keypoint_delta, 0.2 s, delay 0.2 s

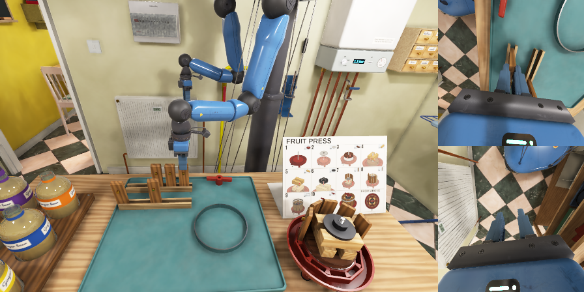R -181 433 1227, 0 100 0, 41 0 -91, 30. L -115 483 624, 0 100 0, 7 0 -100, 11. Base. Camera 617, 2 53 85, 100 -5 0

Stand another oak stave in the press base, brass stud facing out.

R500500500 L502470498499500510501500489 B500500500
